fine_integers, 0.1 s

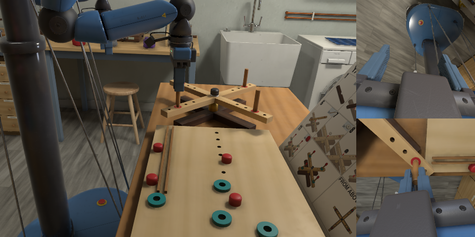R 299 -241 146, 0 0 -100, -26 -97 0, 12. L 165 205 176, 0 0 -100, 0 -100 0, 94. Base. Camera -48 -1035 438, 36 83 -42, 92 -39 3
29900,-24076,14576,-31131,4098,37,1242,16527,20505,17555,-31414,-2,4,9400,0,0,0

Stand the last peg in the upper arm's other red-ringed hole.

29858,-24105,14377,-31130,4099,28,3,16529,20514,17553,-31414,-1,2,9400,2,13,2
